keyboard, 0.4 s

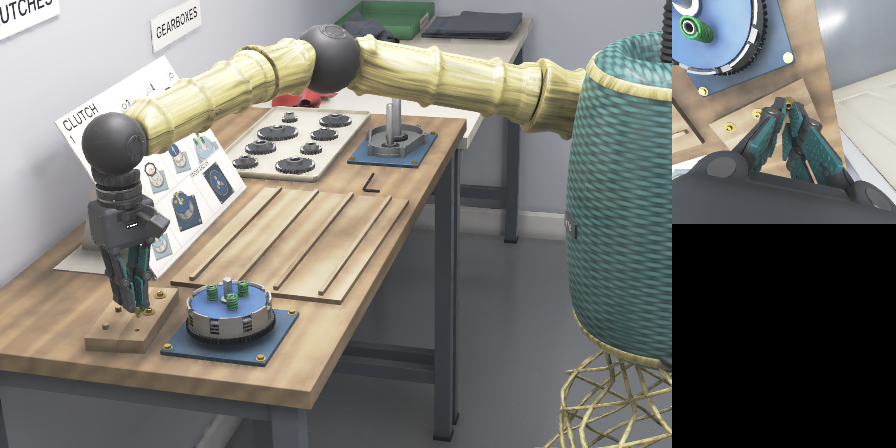R -323 720 1460, -1 100 0, -79 -1 -61, 8. Base. Camera 793, -1 39 92, 100 3 0

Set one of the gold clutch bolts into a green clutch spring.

> d30 r28 s2 q32 x8
